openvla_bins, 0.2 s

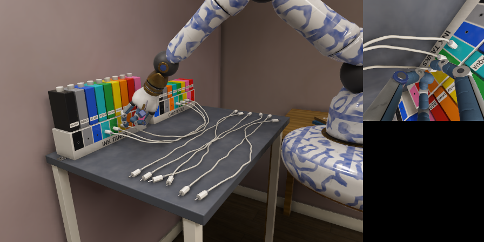R -164 9 907, -48 70 53, -73 -65 21, 22, tips 0 11 130, 20 11 147, -20 12 146. Base. Camera 352, -4 -95 -31

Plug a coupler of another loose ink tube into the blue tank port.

136 124 111 128 102 121 40 128 129 126 128 128 128 128 128 128 128 128 128
